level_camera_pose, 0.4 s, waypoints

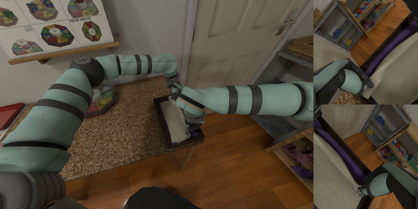R 105 420 220, -34 94 -8, 91 35 22, 0, tips 13 33 105, 18 43 106, 4 41 105. L 58 417 405, -34 94 -9, -91 -35 -22, 0, tips 10 -42 99, 16 -30 100, 4 -49 104. Base. Head 20 36. Camera 1265, -6 75 66, 100 8 0
R526605305466594492591535522000t500500500i500500500m500500500 L515604351466594491409465478000t500500500i500500500m500500500 B500500500 E500500

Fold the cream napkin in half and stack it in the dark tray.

R527605305t502524489i498484492m500493496 Lt506483490i498511493m500508496 B500499500 E503500
